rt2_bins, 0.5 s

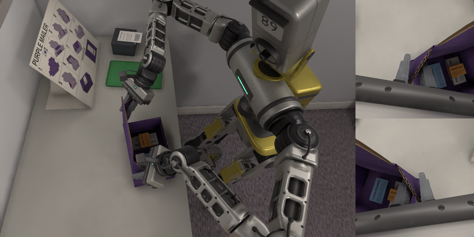R 482 -101 153, 58 27 -77, 42 -91 0, 18. L 483 137 153, 58 -27 -77, -43 -90 0, 19. Base. Camera 495 419 892, -21 -50 -84, -96 27 8

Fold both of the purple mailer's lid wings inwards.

0 118 113 128 129 128 128 161 118 144 128 128 128 128 162 128 128 128
